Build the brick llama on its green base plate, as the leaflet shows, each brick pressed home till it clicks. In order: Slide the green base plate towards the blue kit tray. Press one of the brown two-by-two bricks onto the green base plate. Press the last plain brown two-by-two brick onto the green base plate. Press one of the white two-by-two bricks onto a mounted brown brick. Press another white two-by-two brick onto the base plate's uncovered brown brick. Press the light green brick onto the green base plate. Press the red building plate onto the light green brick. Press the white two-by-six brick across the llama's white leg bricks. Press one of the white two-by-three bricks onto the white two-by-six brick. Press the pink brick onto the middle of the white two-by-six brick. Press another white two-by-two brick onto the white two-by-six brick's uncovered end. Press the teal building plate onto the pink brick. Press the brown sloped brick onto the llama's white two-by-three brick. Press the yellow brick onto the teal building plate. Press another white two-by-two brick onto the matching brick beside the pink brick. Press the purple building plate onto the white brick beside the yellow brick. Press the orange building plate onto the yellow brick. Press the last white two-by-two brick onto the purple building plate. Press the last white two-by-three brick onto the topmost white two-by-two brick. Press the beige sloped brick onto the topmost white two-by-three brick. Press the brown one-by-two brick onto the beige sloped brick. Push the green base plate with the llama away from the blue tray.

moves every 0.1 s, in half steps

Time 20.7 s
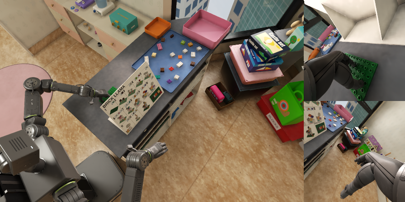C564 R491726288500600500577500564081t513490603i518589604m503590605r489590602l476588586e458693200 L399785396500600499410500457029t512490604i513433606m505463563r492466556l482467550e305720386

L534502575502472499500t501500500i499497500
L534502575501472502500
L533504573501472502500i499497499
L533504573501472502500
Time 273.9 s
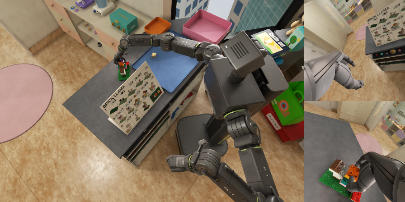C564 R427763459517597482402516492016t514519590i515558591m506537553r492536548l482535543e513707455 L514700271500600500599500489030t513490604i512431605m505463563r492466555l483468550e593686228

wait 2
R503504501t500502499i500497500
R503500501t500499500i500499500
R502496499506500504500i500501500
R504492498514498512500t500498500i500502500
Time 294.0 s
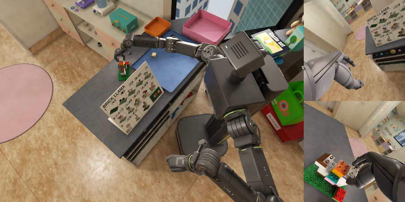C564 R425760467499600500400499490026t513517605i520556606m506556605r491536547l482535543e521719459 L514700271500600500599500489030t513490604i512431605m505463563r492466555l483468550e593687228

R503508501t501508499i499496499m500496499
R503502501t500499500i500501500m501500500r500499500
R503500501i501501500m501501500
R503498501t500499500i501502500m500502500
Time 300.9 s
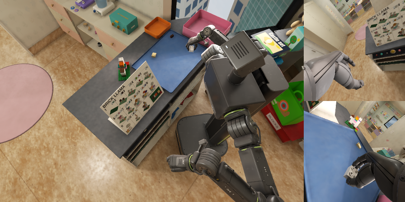C564 R561763490500600501401500511026t513518605i519556605m505557605r492535548l482534543e632732436 L515700271500600500599500489030t513490604i512431605m505463563r492466555l483468550e593686228

R355466451498494501500
R350476449499494503500
R349480447501494502500e432492596
R349482447501492502500e419488602
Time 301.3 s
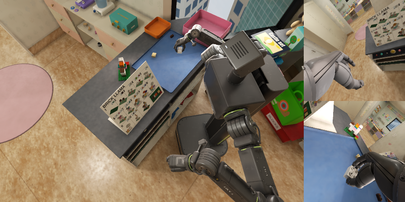C564 R536758482501600500400501508026t513518605i519556605m505557605r491535547l482535542e622733450 L514700272500600500599500489030t513490604i512431605m505463563r492466555l483468550e593687228

R348482449500492500500
R347482452499492503500
R346480459499492503500e365498581
R345478468499492503500e355492573
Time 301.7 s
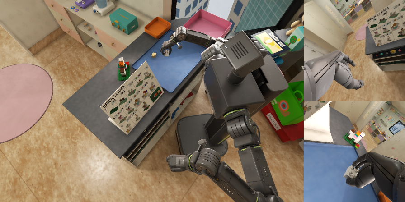C564 R510755474501600500400501503026t513518605i519556605m505557605r491535547l482535542e603731466 L514700272500600500599500489030t513490604i512431605m505463563r492466555l483468550e593687228

R343476478501492502500
R341474485501492502500
R341472489501492502500
R342472491501492502500
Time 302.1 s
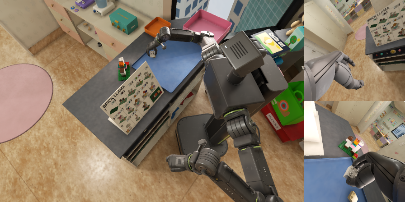C564 R483752470502600500400502498026t513518605i519556605m505557605r491535547l482535542e578725478 L514700272500600500599500489030t513490604i512431605m505463563r492466555l483468550e593687228

R361474494502494504500
R390478497502496504500
R415482499e421416509
R428484504500498504500e434450498
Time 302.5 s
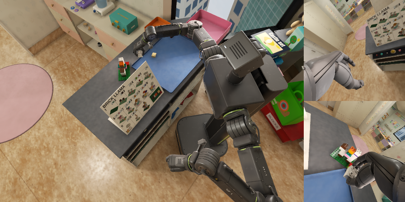C564 R462748468502600500400502494026t513518605i519556605m505557605r491535547l482535542e558708483 L514700272500600500599500489030t513490604i512431605m505463563r492466555l483468550e593687228

R425486508
R400488505500498504500
R374492495502496504500
R357502487501494502500
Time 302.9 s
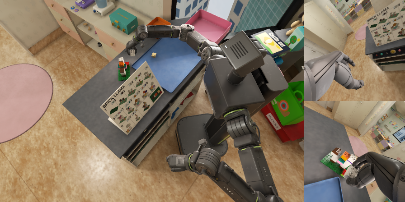C564 R447747470501600499400501494026t513518605i519556605m505557605r491535547l482535542e543714476 L514700272500600500599500489030t513490604i512431605m505463563r492466555l483468550e593687228

R358510482503494501500
R393520483
R434526487503496503500
R472528495
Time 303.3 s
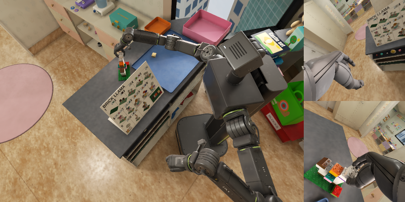C564 R427750468501600499400501491026t513518605i519556605m505557605r491535547l482535542e522716461 L514700271500600500599500489030t513490604i512431605m505463563r492466555l483468550e593687228

R491524499
R498520501
R499514498
R499510498
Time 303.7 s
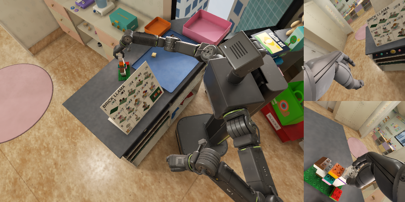C564 R425754468500600500400500490026t513518605i519556605m505557605r491535547l482535542e521717459 L514700272500600500599500489030t513490604i512431605m505463563r492466555l483468550e593687228

R502506499
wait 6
R502500499
R502498499
R501496497
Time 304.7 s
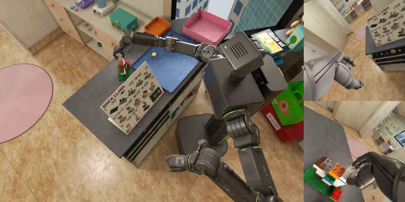C564 R425754468500600500400500490026t513518605i519556605m505556605r491535547l482535542e521718459 L514700271500600500599500489030t513490604i512431605m505463563r492466555l483468550e593687228

R503496497
R503498497
R504502498
R504504498
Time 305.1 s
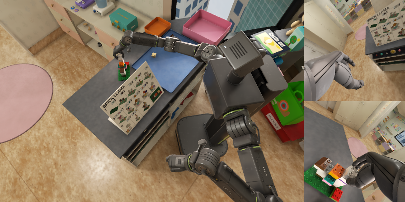C564 R425754467500600500400500490026t513518605i519556605m505556605r491535547l482535542e521718459 L514700272500600500599500489030t513490604i512431605m505463563r492466555l483468550e593687228

R504508498t501522494i499489497r500501500
R502514499
R502516499
R502518499
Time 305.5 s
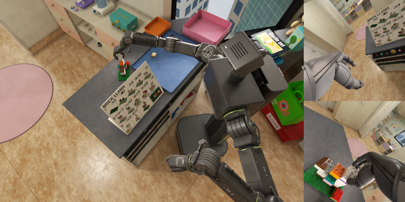C564 R425754467500600500400500490026t512518605i519556605m505556605r491536547l482535542e521718459 L514700271500600500599500489030t513490604i512431605m505463563r492466555l483468550e593687228

R502520499
hold
hold
R503506501t501517496i500492498m500493498
R503500501t500506499i500497499m500497499
